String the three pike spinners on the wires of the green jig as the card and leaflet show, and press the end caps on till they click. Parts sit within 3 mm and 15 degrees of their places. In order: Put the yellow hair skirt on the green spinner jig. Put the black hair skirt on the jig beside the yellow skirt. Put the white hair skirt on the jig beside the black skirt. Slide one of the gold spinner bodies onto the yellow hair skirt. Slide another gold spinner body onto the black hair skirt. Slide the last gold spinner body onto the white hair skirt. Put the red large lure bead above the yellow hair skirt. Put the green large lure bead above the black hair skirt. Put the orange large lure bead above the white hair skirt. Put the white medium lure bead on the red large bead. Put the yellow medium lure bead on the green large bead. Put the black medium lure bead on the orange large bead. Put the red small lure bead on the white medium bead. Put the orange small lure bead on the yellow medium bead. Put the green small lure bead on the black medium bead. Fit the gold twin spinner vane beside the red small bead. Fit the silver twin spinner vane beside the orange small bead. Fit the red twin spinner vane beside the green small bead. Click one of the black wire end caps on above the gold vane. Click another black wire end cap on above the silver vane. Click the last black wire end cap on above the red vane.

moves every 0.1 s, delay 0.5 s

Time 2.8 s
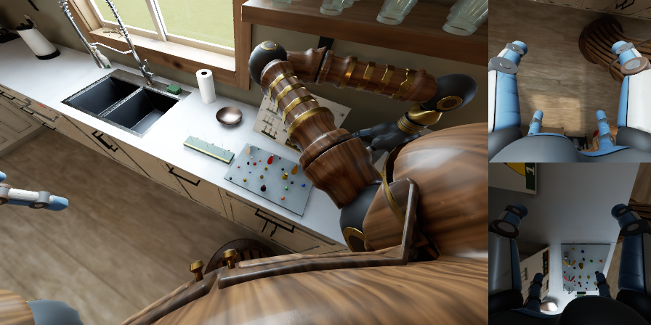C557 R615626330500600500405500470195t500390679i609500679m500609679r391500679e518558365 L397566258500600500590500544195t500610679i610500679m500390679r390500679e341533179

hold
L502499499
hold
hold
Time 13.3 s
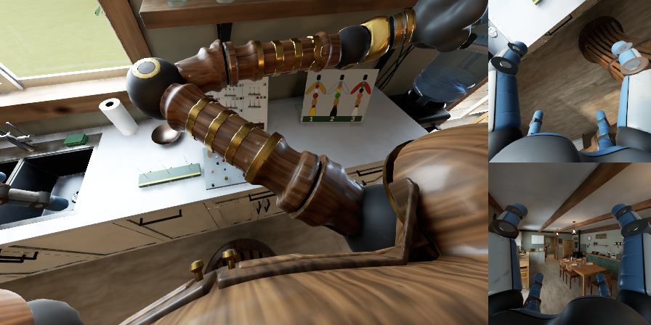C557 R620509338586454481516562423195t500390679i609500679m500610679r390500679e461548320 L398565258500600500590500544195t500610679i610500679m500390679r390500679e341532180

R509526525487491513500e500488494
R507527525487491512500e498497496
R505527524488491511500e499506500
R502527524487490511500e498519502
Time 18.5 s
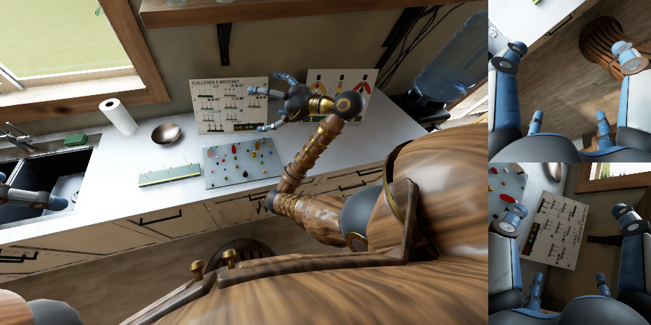C557 R524605387429543556524440576195t500390679i610500679m500610679r390500679e540664305 L397565258500600500590500544195t500610679i610500679m500390679r390500679e341532180

R494505491498495495500e524500501
R493506490498494495500e524499501
R493506490498494495500e525498502
R493507489498494495500e526497503
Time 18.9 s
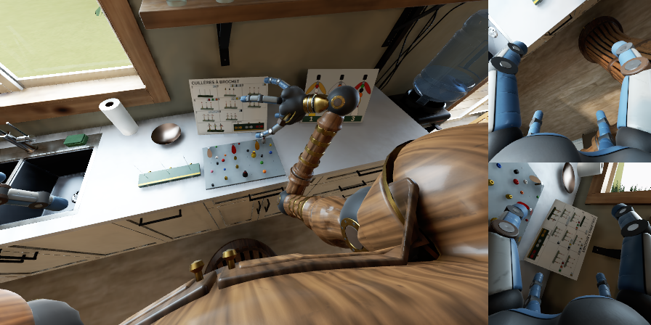C557 R519609382429551548512441580195t500390679i610500679m500610679r390500679e552665305 L397565258500600500590500544195t500610679i610500679m500390679r390500679e341532180

R493507489498494494500e526495505
R492507488497493494500e525493507
R489508487497492493500e527490511
R485509485496490490500e530487517
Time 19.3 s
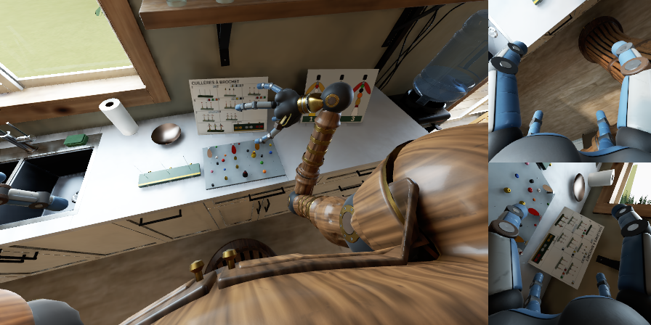C557 R515612378430559541501443582195t500390679i610500679m500610679r390500679e563665305 L397565258500600500590500544195t500610679i610500679m500390679r390500679e341532180

R482510483496489489500e531481522
R480511482495488488500e530476527
R479511482495487487500e525471533
R479509483496487486500e520467537
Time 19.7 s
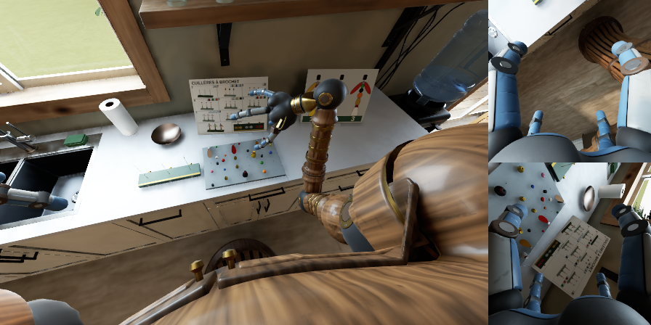C557 R510616372433567532486447584195t500390679i610500679m500610679r390500679e574662308 L397565258500600500590500544195t500610679i610500679m500390679r390500679e341532180

R480509484496488486500e517463539
R484509487497488486500e517459540
R488510490498488486500e516455539
R493512492499488486500e514453536
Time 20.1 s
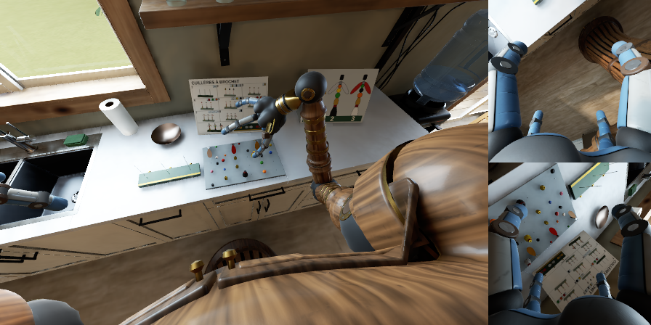C557 R501622364443581516463457582195t500390679i610500679m500610679r390500679e586652319 L397565258500600500590500544195t500610679i610500679m500390679r390500679e341532180

R496515495500489485500e512452534
R500520498500489485500e510452530
R502522499500490485500e507453527
R504522501501491486500e502458523
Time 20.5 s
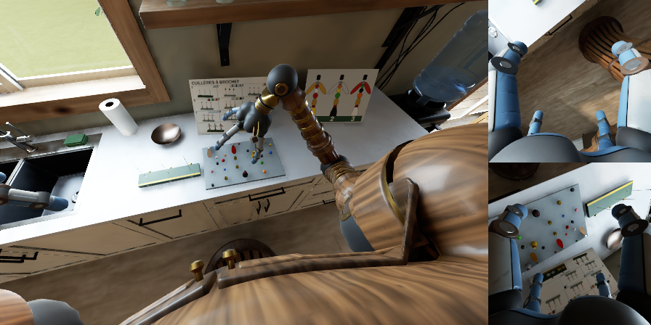C557 R495628358462592504440472575195t500390679i610500679m500610679r390500679e594634336 L397565258500600500590500544195t500610679i610500679m500390679r390500679e341532179

R504520501501492488500e498465519
R504515501501494491500e497473514
R504509501501497494500e497483509
Re499492504
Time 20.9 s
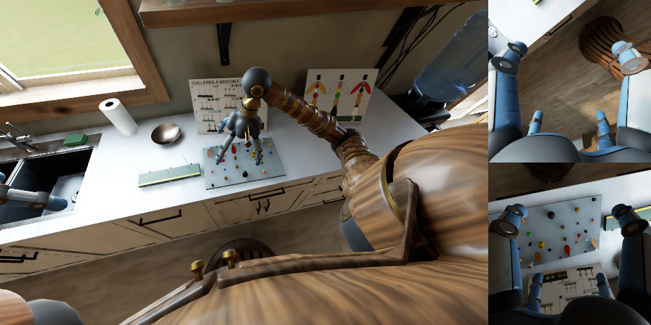C557 R495637357485599499424489564195t500390679i610500679m500610679r390500679e599613349 L397565258500600500590500544195t500610679i610500679m500390679r390500679e341532179

R501500499500499500500
hold
hold
hold
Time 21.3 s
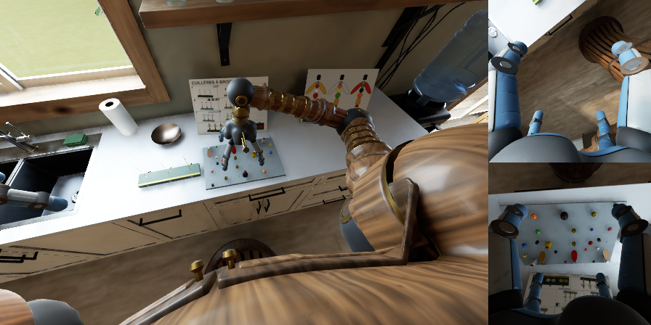C557 R497645357500600500418500557195t500390679i610500679m500610679r390500679e598601356 L397565258500600500590500544195t500610679i610500679m500390679r390500679e341532179

hold
R500499500
hold
hold
R507502506t500501500i499500500m500499500r501500500e508489500
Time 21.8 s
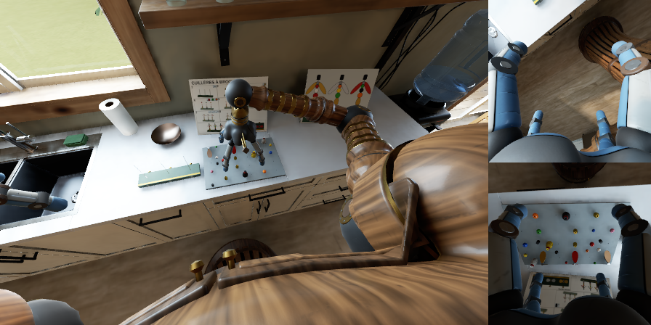C557 R497645357500600500417500556195t500390679i610500679m500610679r390500679e597600356 L397565258500600500590500544195t500610679i610500679m500390679r390500679e341532179

R512505513t500507500i493500500m500493500r507500500e517476501
R517507518t500512500i488500500m500488500r512500500e521469500
R519508520500499501500t500511500i489500500m500489500r511500500e520475497
R519509520t500508500i489500500m500489500r511500500 L502499499
R519510520500499500500t500505500i489500500m500489500r511500500
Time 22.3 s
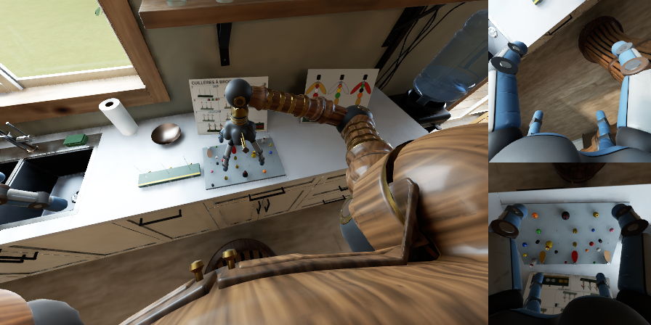C557 R498645359500600500417500556195t500391679i609500679m500609679r391500679e599599356 L397565258500600500590500544195t500610679i610500679m500390679r390500679e341532179

R518510520t500505500i489500500m500489500r511500500
R516511518t500506500i489500500m500489500r511500500
R514512514t500507500i489500500m500489500r511500500
R510511510t500508500i489500500m500489500r511500500
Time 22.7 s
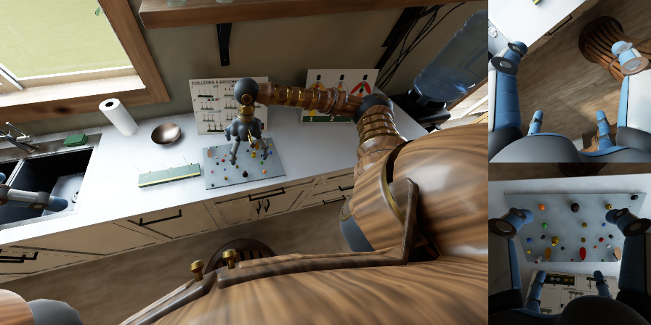C557 R505649368500600500417500556173t500404679i596500679m500596679r404500679e607589355 L397565258500600500590500544195t500610679i610500679m500390679r390500679e341532179

R506509505t500508500i489500500m500489500r511500500
R503507501t500509500i489500500m500489500r511500500
R501504499500499500500t500509500i488500500m500488500r512500500
Rt500509500i488500500m500488500r512500500
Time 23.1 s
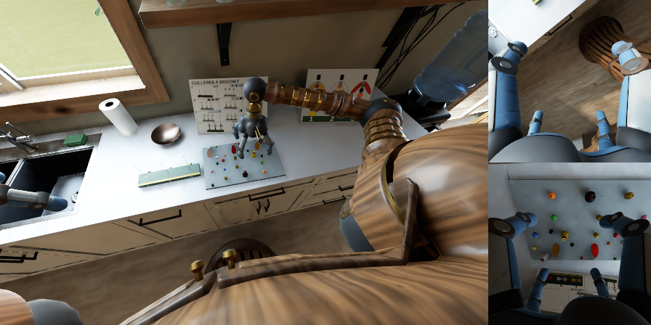C557 R511654376500600500416501555152t500411679i582500679m500582679r418500679e612591351 L397565258500600500590500544195t500610679i610500679m500390679r390500679e341532179

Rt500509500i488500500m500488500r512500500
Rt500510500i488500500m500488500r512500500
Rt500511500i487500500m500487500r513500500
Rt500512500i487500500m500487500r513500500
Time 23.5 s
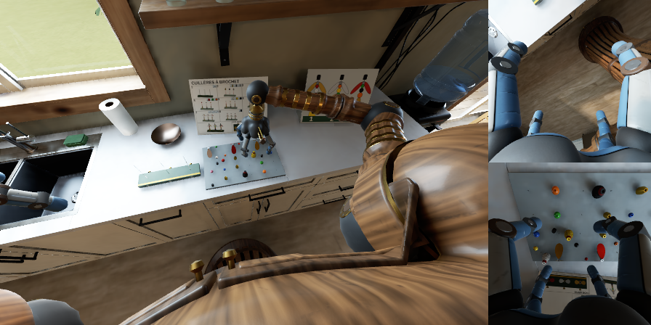C557 R513658377500600500416501555128t500422679i569500679m500569679r431500679e613593350 L397565258500600500590500544195t500610679i610500679m500390679r390500679e341532179

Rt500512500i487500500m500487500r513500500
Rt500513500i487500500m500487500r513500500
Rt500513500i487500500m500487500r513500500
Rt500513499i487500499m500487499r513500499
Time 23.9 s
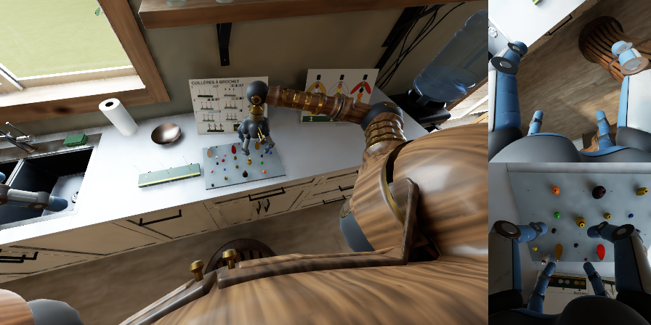C557 R513658377500600500416501554102t500434679i555500679m500555679r445500679e613593350 L397565258500600500590500544195t500610679i610500679m500390679r390500679e341532179

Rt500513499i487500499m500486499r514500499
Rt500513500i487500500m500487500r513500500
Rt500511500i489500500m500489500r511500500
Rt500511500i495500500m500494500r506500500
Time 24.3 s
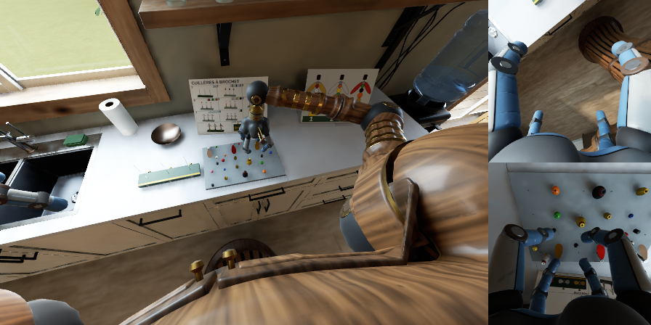C557 R513658377500600500416501554070t500450679i540500679m500540679r460500679e613593350 L397565258500600500590500544195t500610679i610500679m500390679r390500679e341532179

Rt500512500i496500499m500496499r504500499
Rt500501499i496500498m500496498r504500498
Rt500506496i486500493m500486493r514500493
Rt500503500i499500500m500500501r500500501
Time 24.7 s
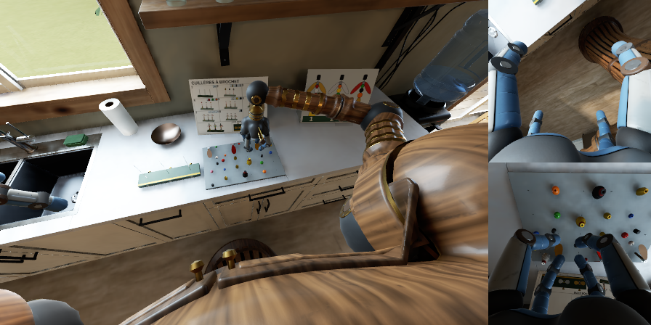C557 R513658377500600500416501554040t500466679i525500679m500525679r475500679e613593350 L397565258500600500590500544195t500610679i610500679m500390679r390500679e341532179

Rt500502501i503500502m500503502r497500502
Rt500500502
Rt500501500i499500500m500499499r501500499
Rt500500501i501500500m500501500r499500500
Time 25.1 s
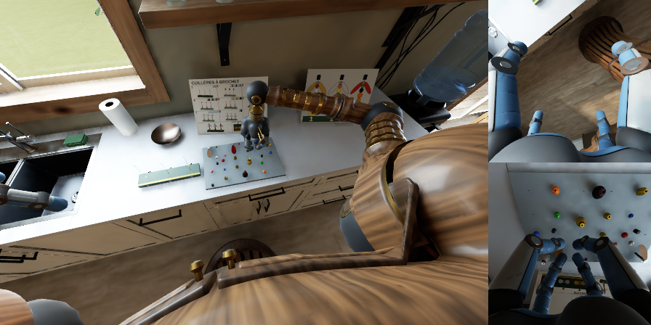C557 R513658377500600500416501554025t500473678i518500677m500518677r482500677e613593350 L397565258500600500590500544195t500610679i610500679m500390679r390500679e341532179

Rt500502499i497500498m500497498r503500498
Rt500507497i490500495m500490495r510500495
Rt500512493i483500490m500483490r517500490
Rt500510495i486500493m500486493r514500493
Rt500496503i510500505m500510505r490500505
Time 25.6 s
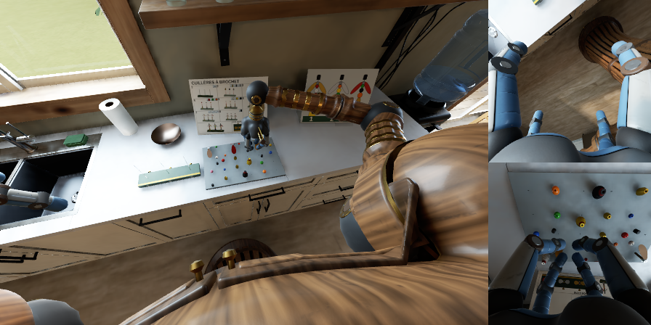C557 R513658377500600500416501554023t500477679i519500678m500519678r481500678e613593350 L397565258500600500590500544195t500610679i610500679m500390679r390500679e341532179

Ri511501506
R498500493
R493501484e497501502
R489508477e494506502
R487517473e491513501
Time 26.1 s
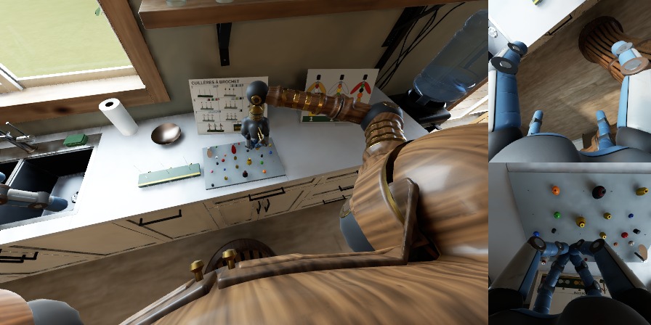C557 R513658377500600500416501554006t500485674i510499673m500511674r490499673e613593350 L397565258500600500590500544195t500610679i610500679m500390679r390500679e341532179

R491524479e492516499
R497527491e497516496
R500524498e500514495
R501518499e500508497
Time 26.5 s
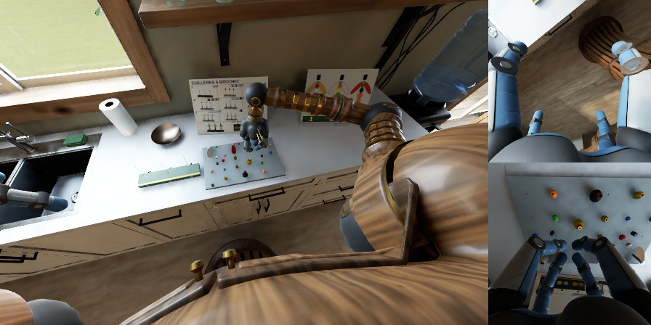C557 R510659373500600500416500554022t500479678i521500679m500521679r479500679e611594351 L397565258500600500590500544195t500610679i610500679m500390679r390500679e341532179

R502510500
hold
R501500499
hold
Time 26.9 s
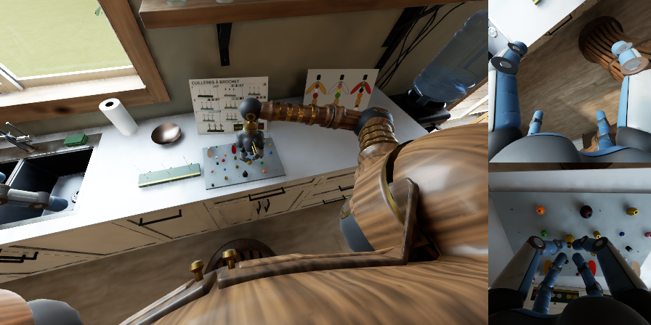C557 R507670366501600500416501554023t500479679i521500679m500521679r479500679e610601350 L397565258500600500590500544195t500610679i610500679m500390679r390500679e341532179

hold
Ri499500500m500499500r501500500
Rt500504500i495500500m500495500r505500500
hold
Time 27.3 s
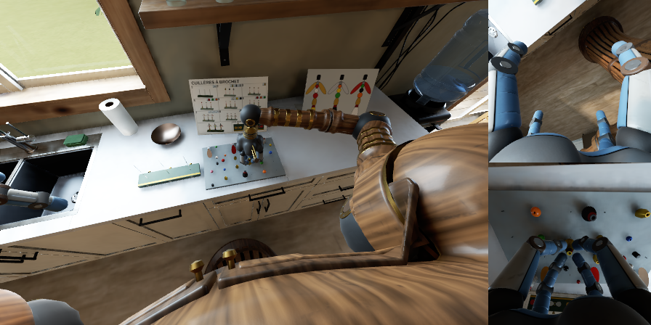C557 R507673366500600500416501554023t500479679i521500679m500521679r479500679e610601349 L397565258500600500590500544195t500610679i610500679m500390679r390500679e341532179

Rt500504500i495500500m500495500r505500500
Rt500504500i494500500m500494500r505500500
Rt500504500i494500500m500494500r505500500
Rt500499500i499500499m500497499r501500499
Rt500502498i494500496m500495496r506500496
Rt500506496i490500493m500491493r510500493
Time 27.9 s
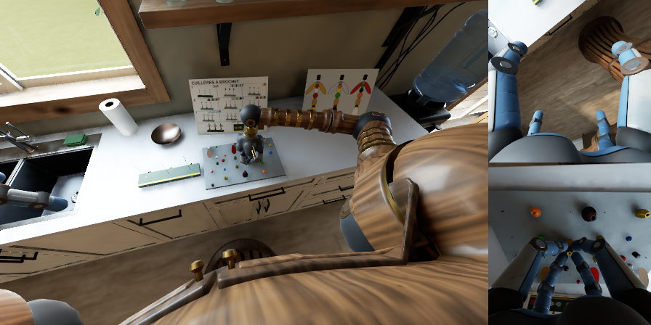C557 R507673366500600500416501554015t500483679i517500679m500517679r483500679e610601349 L397565258500600500590500544195t500610679i610500679m500390679r390500679e341532179

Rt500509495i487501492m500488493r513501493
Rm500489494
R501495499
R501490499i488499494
